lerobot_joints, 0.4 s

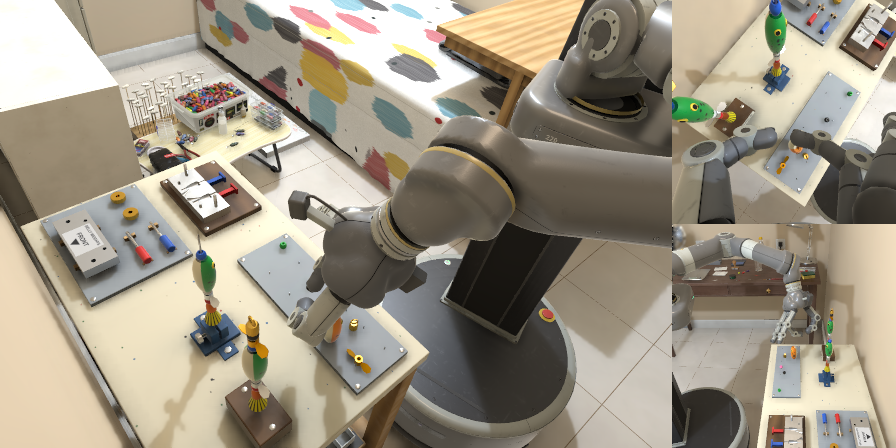R joints -49 87 -90 111 59 72 83, 597 -188 140, 11 -47 -88, -95 -30 3, 15, tips 0 -20 158, 30 124 157, 0 18 160, -30 124 158. Torso joints 762. Base. Camera 888 0 623, -62 -34 -71, -56 82 9
{"j1.pos": -49.2, "j2.pos": 87.2, "j3.pos": -90.1, "j4.pos": 110.5, "j5.pos": 59.1, "j6.pos": 72.2, "j7.pos": 83.0, "grip.pos": 10, "thumb_x.pos": 0.0, "thumb_y.pos": -20.5, "thumb_z.pos": 157.7, "index_x.pos": 30.3, "index_y.pos": 124.3, "index_z.pos": 157.0, "middle_x.pos": 0.0, "middle_y.pos": 17.8, "middle_z.pos": 160.1, "ring_x.pos": -30.3, "ring_y.pos": 123.8, "ring_z.pos": 157.8, "t1.pos": 762.0, "forward.pos": 0.0, "left.pos": 0.0, "turn_left.pos": 0.0}

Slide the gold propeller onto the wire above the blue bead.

{"j1.pos": -58.5, "j2.pos": 95.3, "j3.pos": -84.7, "j4.pos": 115.0, "j5.pos": 65.7, "j6.pos": 71.3, "j7.pos": 91.3, "grip.pos": 10, "thumb_x.pos": 0.0, "thumb_y.pos": -20.9, "thumb_z.pos": 157.7, "index_x.pos": 30.3, "index_y.pos": 124.2, "index_z.pos": 157.2, "middle_x.pos": 0.0, "middle_y.pos": 18.2, "middle_z.pos": 160.3, "ring_x.pos": -30.3, "ring_y.pos": 124.8, "ring_z.pos": 156.8, "t1.pos": 761.7, "forward.pos": 0.0, "left.pos": 0.0, "turn_left.pos": 0.0}
